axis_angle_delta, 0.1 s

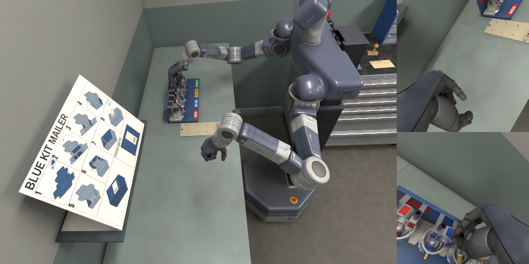R 645 -204 156, -1 1 -100, 100 -9 -1, 2, tips 11 39 123, 24 56 125, 6 57 126, -9 40 59, -21 40 53. L 419 372 241, -24 11 -96, -88 40 26, 12, tips 15 -27 124, 15 -65 125, 7 -43 74, -10 -40 66, -22 -39 60. Base. Camera 408 928 1074, 9 -64 -77, -100 -3 -9

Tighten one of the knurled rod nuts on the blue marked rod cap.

right position: 0.0 0.1 0.0; rotation: 0.00 0.00 -1.00 24.5; gripper: 0.0; thumb: 0.8 1.8 -0.7; index: -0.2 -0.9 -0.3; middle: 0.0 -1.1 -0.5; ring: 0.0 0.1 -0.1; little: 0.0 0.1 -0.1
left position: 0.0 0.0 0.0; gripper: 1.2; thumb: 0.0 0.0 0.0; index: -0.1 0.0 0.0; middle: 0.0 0.0 0.0; ring: 0.0 0.0 0.0; little: 0.0 0.0 0.0
base: 0.0 0.0 0.0
